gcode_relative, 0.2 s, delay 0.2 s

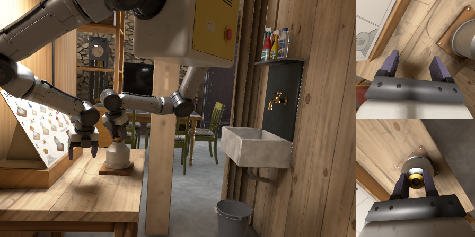R 393 -113 157, 7 -38 -92, -98 -19 0, 34. L 398 69 111, 31 -15 -94, -42 -91 0, 73. Base. Camera -402 655 404, 54 -83 -14, -83 -55 7

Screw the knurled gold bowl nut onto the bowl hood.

T1 G91 G1 X-1.4 Y0.5 Z-0.1 A0.2 B-0.1 C-23.0 S0.0
T2 G91 G1 X0.0 Y0.0 Z0.0 A0.0 B0.0 C0.0 S73.2
